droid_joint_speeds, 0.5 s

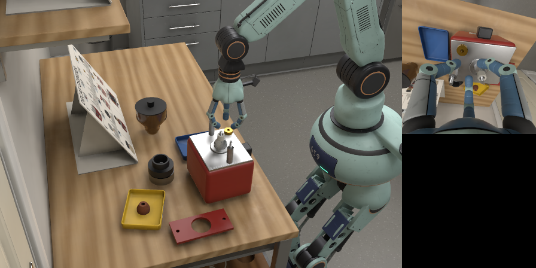R joints 7 8 115 1 48 -72, 395 -47 203, 0 0 -100, 42 91 0, 36, tips 0 -26 146, 22 13 146, -23 13 147. Torso joints 262. Base. Camera 895 928 1002, -31 -73 -61, -92 38 2

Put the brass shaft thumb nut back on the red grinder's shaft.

[0.08, -0.01, 0.12, 0.04, -0.11, -0.43, 0.75, 0.000, 0.000, 0.000, 0.000, 0.000, 0.000, 0.000, 0.000, 0.000, 0.000, 0.000, 0.000, 0.000]
